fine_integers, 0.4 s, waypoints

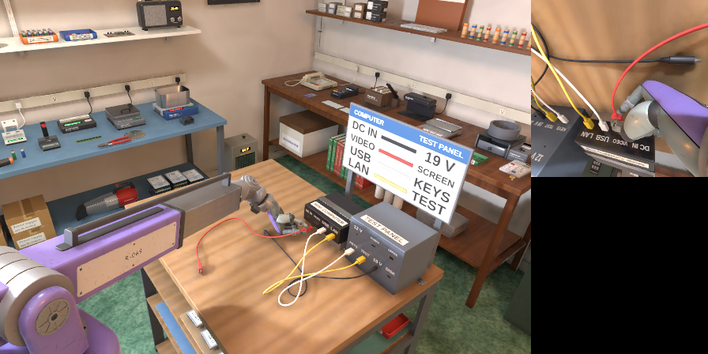R 812 -148 52, 31 -95 -1, 3 2 -100, 0, tips 15 41 122, 16 61 122, 7 33 70, -8 28 65, -17 31 57. Base. Camera -114 -554 825, 74 45 -50, 53 -85 2
81226,-14770,5245,-2953,20538,-20159,0,1498,4134,12168,1608,6099,12202,676,3279,7025,-751,2840,6453,-1667,3065,5682,0,0,0

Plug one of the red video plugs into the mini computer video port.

82145,-15070,5093,-2772,20519,-20140,0,1922,5338,11669,1794,5016,11905,677,3272,6965,-777,2856,6345,-1667,3165,5681,20,36,-3
